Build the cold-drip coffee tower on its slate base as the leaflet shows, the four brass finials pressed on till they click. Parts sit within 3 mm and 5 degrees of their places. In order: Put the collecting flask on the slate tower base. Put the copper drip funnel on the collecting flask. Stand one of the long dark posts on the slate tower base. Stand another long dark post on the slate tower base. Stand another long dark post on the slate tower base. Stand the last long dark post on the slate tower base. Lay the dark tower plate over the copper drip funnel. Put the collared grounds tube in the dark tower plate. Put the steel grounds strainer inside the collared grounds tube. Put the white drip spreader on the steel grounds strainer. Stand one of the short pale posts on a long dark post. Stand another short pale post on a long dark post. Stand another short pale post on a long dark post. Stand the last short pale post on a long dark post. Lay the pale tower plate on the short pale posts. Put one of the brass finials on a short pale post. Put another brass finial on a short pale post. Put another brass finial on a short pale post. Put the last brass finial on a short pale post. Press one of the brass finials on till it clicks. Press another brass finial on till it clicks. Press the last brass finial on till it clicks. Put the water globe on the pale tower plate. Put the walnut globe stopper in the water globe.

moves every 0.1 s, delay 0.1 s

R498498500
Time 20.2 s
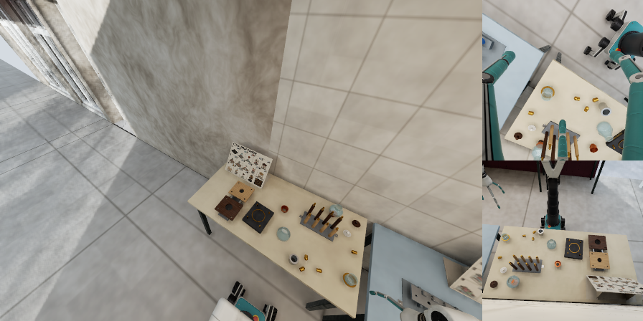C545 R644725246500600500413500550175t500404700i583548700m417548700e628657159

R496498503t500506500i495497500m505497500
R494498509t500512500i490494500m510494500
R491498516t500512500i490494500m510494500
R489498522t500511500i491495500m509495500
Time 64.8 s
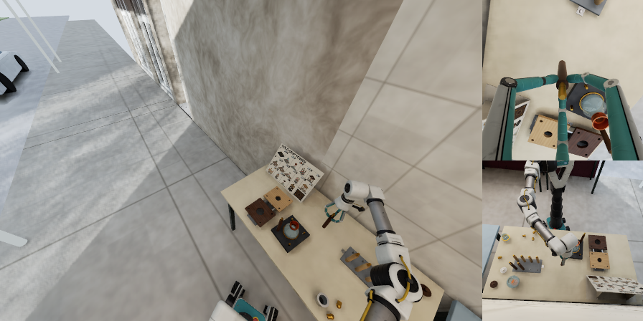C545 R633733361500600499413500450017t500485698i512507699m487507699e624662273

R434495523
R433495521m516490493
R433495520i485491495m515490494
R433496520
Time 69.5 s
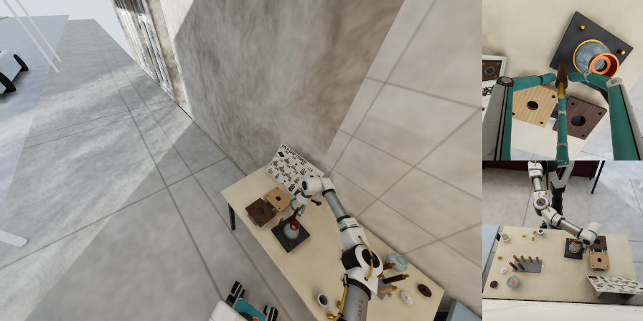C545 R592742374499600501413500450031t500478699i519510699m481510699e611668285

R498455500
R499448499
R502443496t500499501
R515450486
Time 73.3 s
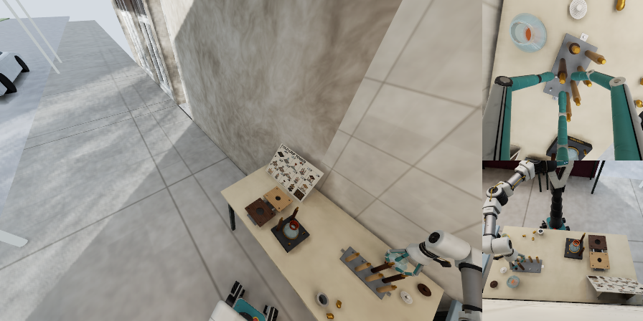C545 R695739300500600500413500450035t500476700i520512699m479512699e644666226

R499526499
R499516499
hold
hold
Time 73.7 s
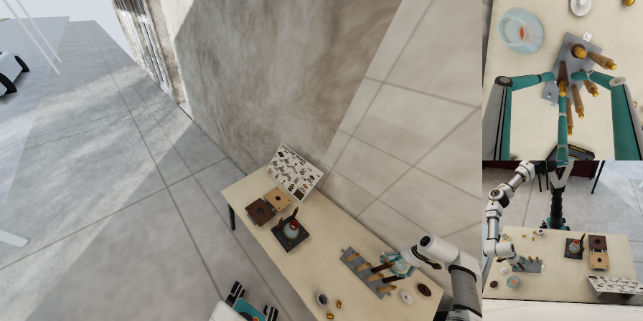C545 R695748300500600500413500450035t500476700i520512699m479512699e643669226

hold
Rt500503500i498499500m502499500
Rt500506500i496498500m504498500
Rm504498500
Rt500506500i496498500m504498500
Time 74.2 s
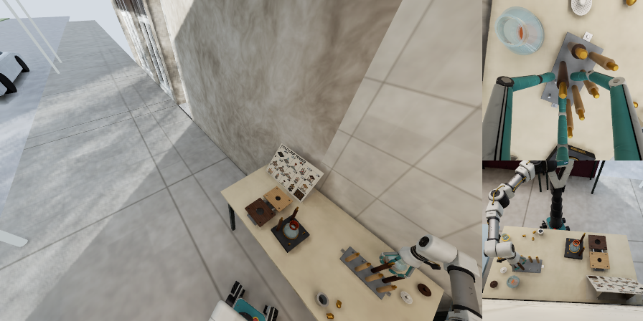C545 R695748300500600500413500450028t500480700i518510699m482510699e643669226

Ri496498500m504498500
Ri497498500m504498500
Rt500506498i494496498m507496498
Rt500512496i487492495m514492495
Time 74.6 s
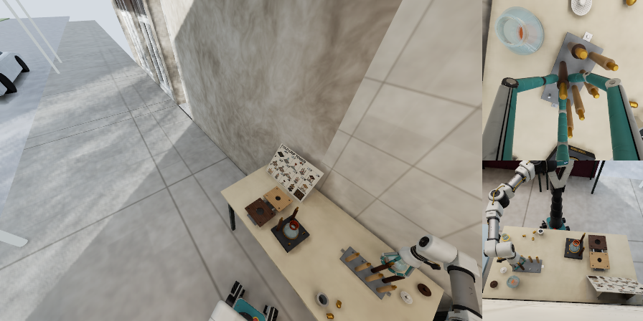C545 R695748300500600500413500450020t500485700i515508699m485508700e644669226

R498496499t500514495i484491494m516491494
R498485499t500510497i486492495m513492495
R496472501t500508497i488494495m511493495
R488464511i489494496m510494496
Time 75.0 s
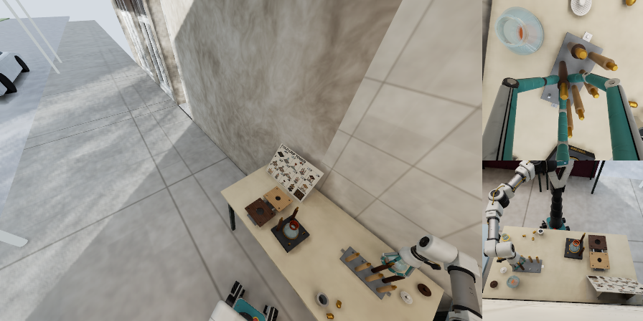C545 R695746300500600500413500450017t500487699i514508699m487508699e644667226

R477463523t500507498i490495497
R465471537i489494496
R457479546t500508497i488493495m512493495
R452487550
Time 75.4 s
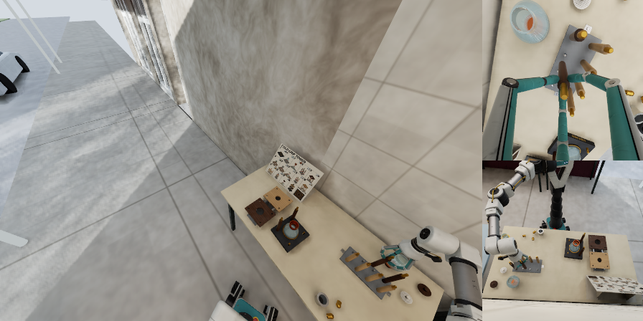C545 R687736309500600500413500450017t500487699i514508699m487508699e643664231

R452490551i488494496m511494496e491497535
R451491550t500510497i487493495m513493495
R450491549t500511496i484492494m515492494
R447491546
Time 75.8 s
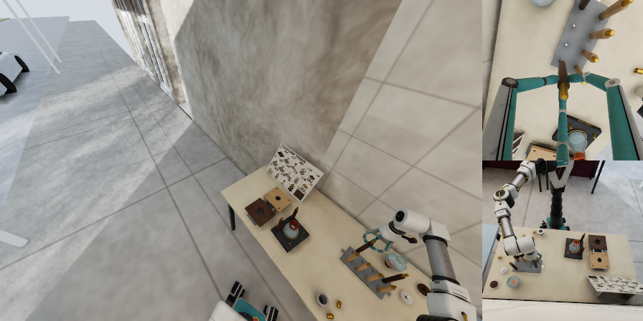C545 R671733326500600500413500450017t500487698i513508699m487508699e640663243

R444491542m515491494
R441491536t500511497i484491494m516491494
R437490530i483490493m517491493
R434490523t500512496
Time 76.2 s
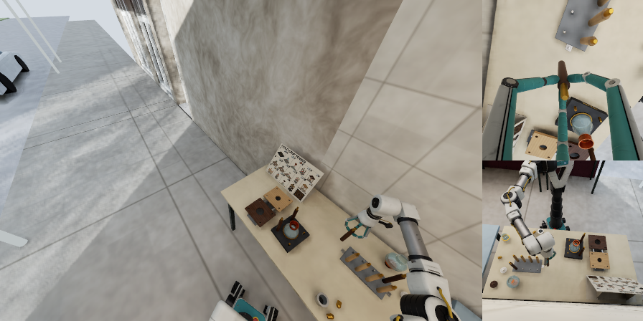C545 R652730340501600500413500450017t500487698i513508699m487508699e636662253

R432490516t500511496i483491493
R431490507t500511497i484492494m515492494
R430491500
R430491493
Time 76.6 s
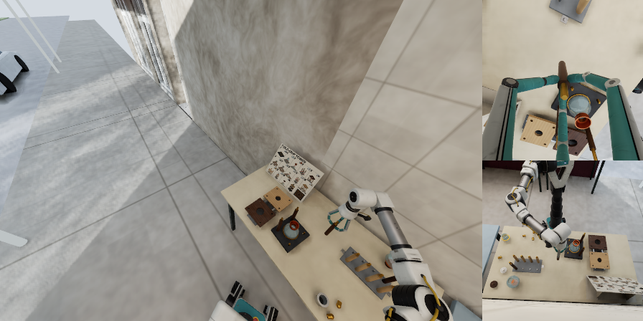C545 R629727345501600500413501450017t500487699i513508699m487508699e634662257

R431492488500500501500t500509497i485493495m514492495
R432492484i487493495m513493495
R432493482t500508498i488494496m512493496
R431494481t500507498m511494496
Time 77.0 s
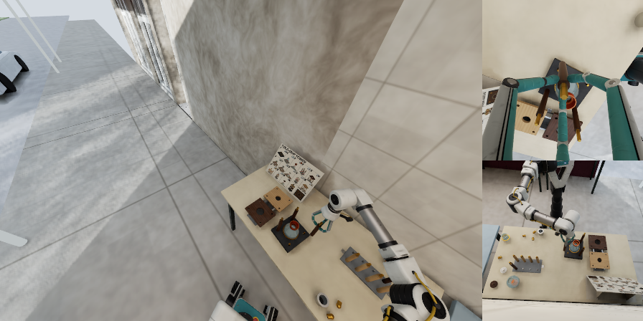C545 R606725342501600501413501451017t500487699i513508699m487508699e634663258

R432498482i489495496
R438508483t500506498m510495496e492506513
R448520486i490495496
R467529491i490495497
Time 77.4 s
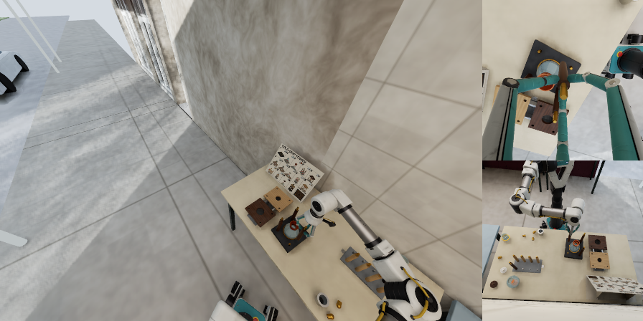C545 R584726335501600501413501451017t500487699i513508699m486508699e632665262

R483532495
R495522498i489495496
R498511499
hold
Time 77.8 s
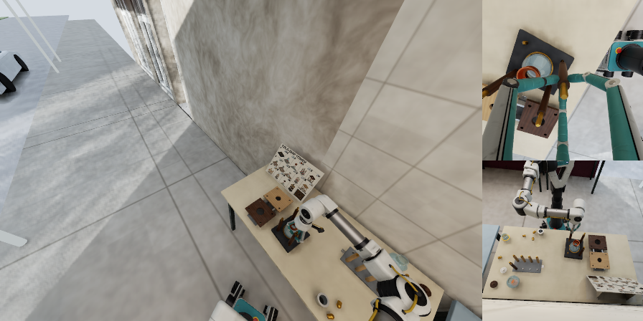C545 R578736334500600500413500451017t500487699i514508699m487508699e631669262

hold
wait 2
R501499500
R502500501
R502502501
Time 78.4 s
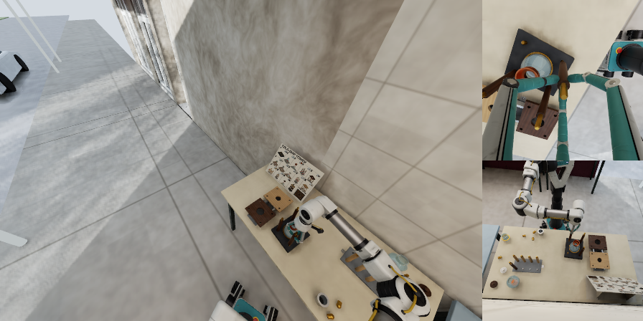C545 R579737334500600500413500450017t500487699i513508699m486508699e631669262

R501504500
R499505500
R499505500
R498505500
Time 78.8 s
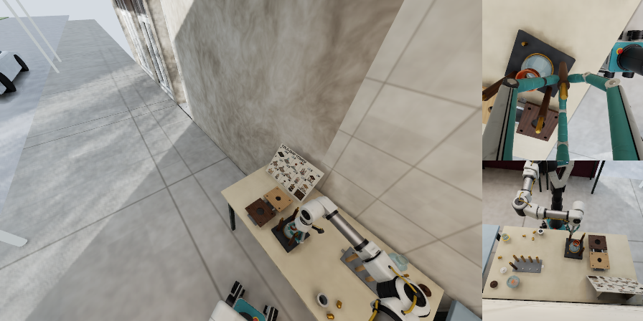C545 R579739334500600500413500450017t500487699i513508699m486508699e631670262

R498505500
R498505499
R499505499
R499506499
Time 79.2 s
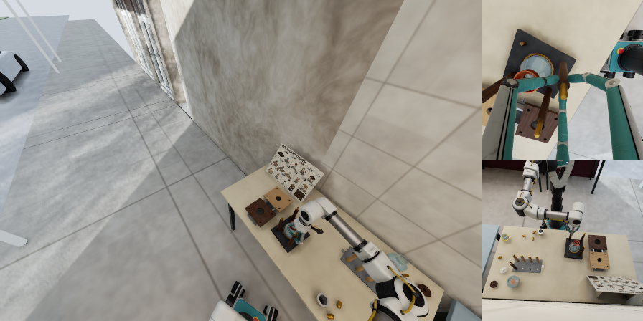C545 R579741334500600500413500450017t500487699i513508699m486508699e631671262

R499506500
R499506500
R498505500
R498505499
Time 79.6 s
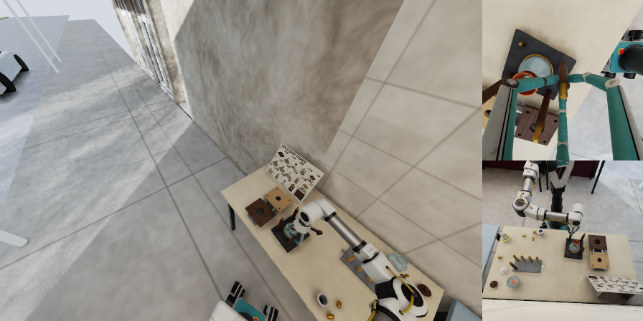C545 R579744334500600500413500450017t500487699i513508699m486508699e631673262

R498505499
R499504499m511495496
Rt500507498i488494496m512495496
R499503500t500509497i486493495m514494495
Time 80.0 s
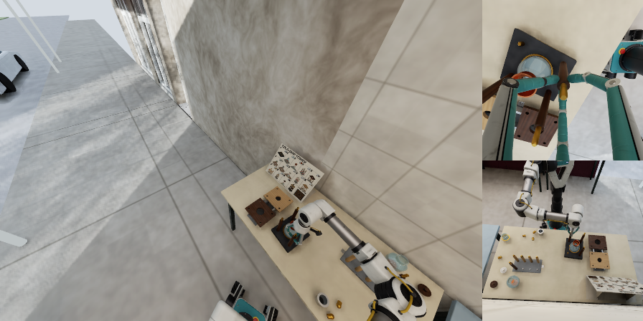C545 R579745334500600501413500450017t500487699i513508698m487508698e631673262

R499498500i485493495m515493495
hold
hold
hold
hold
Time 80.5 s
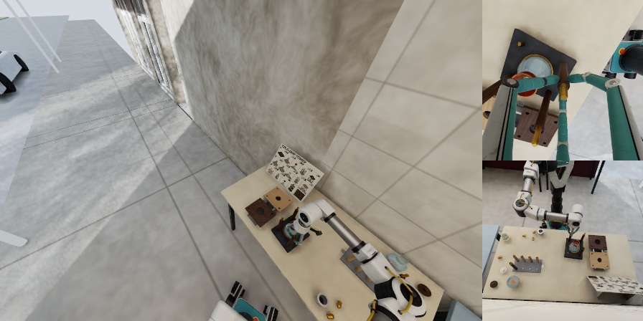C545 R579745334500600500413500450018t500487699i513508699m486508699e631673262

hold
R499500499t500506498i489494496m511495496
Rt500502499i497498499m503499499
Rt500499500i501500500m499500500
Rt500499500i501501500m499501500
R499499500t500498500i501501500m499501500
R498496500t500497500i502501500m498501500
R498485500t500493500i505503500m495503500
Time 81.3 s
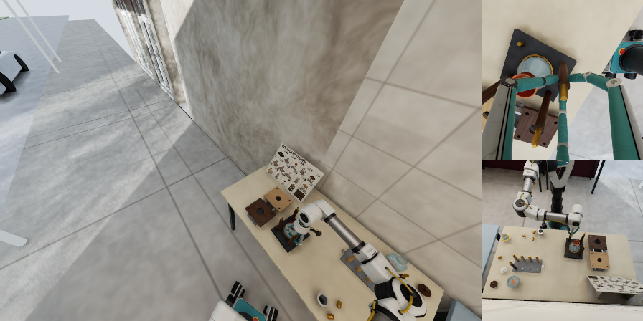C545 R579745334500600500413500450022t500484699i515510699m484509699e631673262

R498474500t500493500
R498463500t500495501i503501501
R500456499
R505451497m500500501
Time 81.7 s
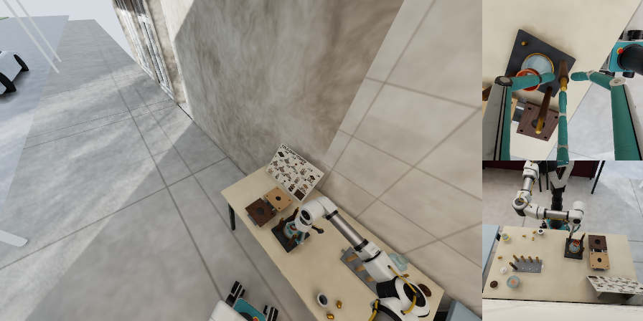C545 R579735334500600501413500450034t500477700i520512700m480512699e631669262

R514451494t500499500i501500500
R530462488
R546477482499500500500
R557490477
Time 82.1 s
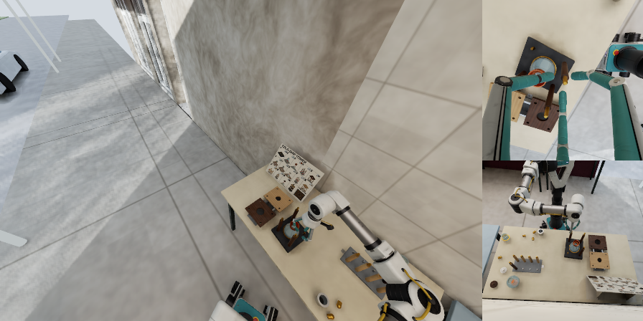C545 R589721331500600500413500450035t500476700i521512700m480512700e636662256

R561497476
R562501475
R561502476
R561502476
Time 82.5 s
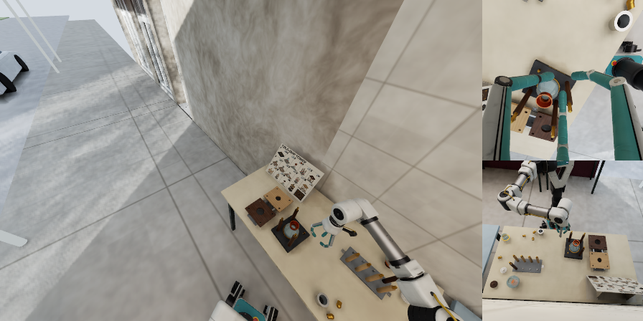C545 R610722323499600500413499450035t500476700i521512700m480512700e641662241

R561502476
R561502476
R561502476
R561502476e505496466
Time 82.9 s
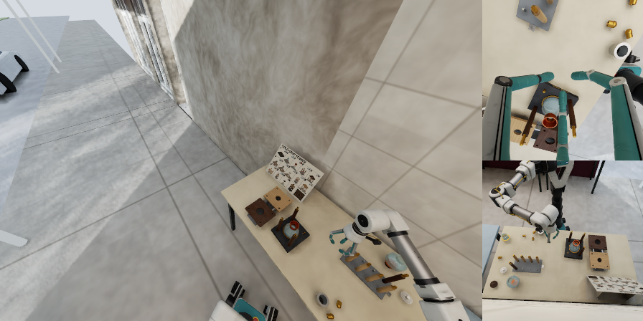C545 R632723315499600500413499450035t500476700i521512700m480512700e644663228

R562502476
R562501475
R562501476
R561502476
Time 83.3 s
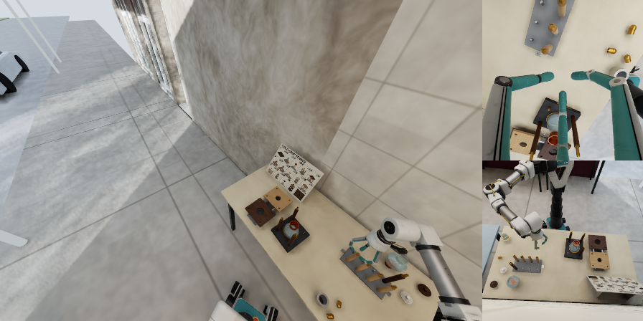C545 R654724307499600500413499450035t500476700i521512700m480512700e645661219

R561502476
R561502476
R561502475
R561502476
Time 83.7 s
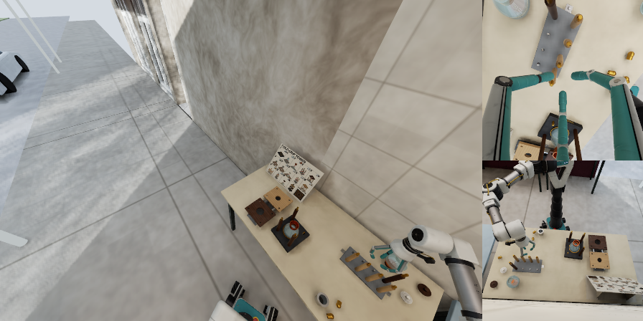C545 R676725299499600500413499450035t500476700i521512700m480512700e645661216

R561502476
R560502476
R557504477
R542511482
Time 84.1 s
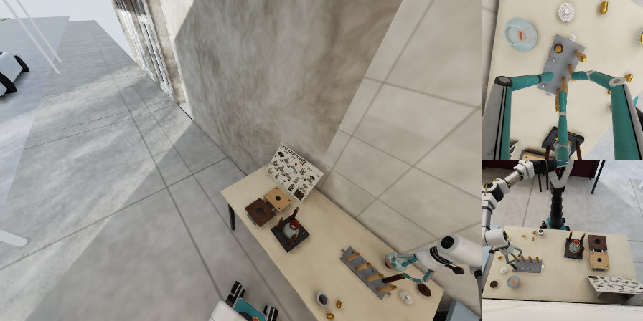C545 R697727291499600500413499450035t500476700i521512700m480512700e645661219

R525516489
R510514495
hold
hold
